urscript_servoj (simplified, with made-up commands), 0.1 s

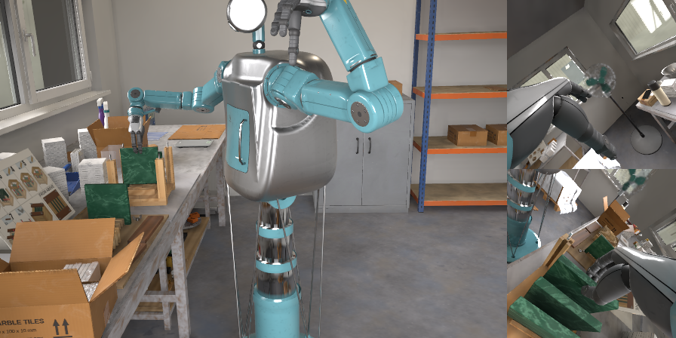R joints 6 65 13 72 98 -95 -86, 349 -544 209, 0 0 -100, 38 93 0, 9, tips 15 37 123, 23 61 125, 7 61 124. L joints -46 77 127 127 65 -115 38, 216 563 631, 40 33 -86, -57 -64 -51, 96, tips 15 12 123, 21 -106 124, 4 -106 125. Torso joints 408. Base. Camera 630 1431 666, -35 -90 -27, -93 37 -3
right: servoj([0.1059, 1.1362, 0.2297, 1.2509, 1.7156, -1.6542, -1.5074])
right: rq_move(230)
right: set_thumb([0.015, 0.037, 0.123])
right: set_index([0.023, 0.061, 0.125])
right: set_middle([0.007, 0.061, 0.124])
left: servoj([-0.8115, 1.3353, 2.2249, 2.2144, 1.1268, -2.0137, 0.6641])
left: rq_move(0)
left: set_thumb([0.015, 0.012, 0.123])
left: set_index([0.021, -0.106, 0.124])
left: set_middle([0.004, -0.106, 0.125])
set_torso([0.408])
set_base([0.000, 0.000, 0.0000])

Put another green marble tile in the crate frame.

right: servoj([0.0998, 1.1400, 0.2375, 1.2596, 1.7195, -1.6561, -1.5007])
right: rq_move(255)
right: set_thumb([0.018, 0.062, 0.112])
right: set_index([0.021, 0.047, 0.120])
right: set_middle([0.006, 0.050, 0.119])
left: servoj([-0.8109, 1.3315, 2.2240, 2.2137, 1.1274, -2.0106, 0.6618])
set_base([0.000, 0.000, -0.0001])
